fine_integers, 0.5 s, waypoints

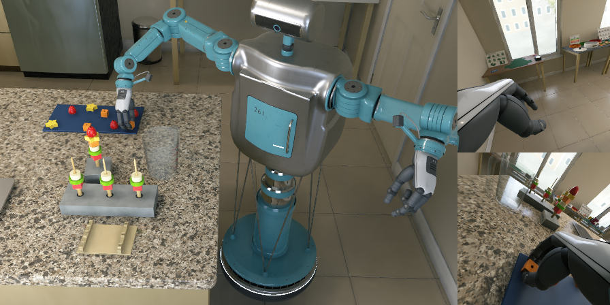R 346 -483 26, -6 13 -99, 92 39 0, 20, tips 15 27 124, 21 63 125, 4 62 125. L 456 509 291, 34 -37 -87, -73 -68 0, 14, tips 15 -27 124, 15 -67 125, 7 -44 74. Base. Camera 1266 604 991, -65 -44 -62, -59 81 4
34591,-48340,2579,-16681,-25186,-1159,2040,1532,2693,12394,2123,6273,12511,375,6194,12518,45614,50879,29080,26111,-11404,6955,1381,1516,-2663,12423,1537,-6704,12519,651,-4383,7448,0,0,0

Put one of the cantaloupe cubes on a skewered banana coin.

35506,-47232,6234,-16562,-25255,-1149,477,1521,3346,12310,2127,5888,12420,378,5973,12439,45625,50904,29112,26110,-11403,6957,1437,1497,-2663,12424,1583,-6613,12516,645,-4389,7401,12,1,1
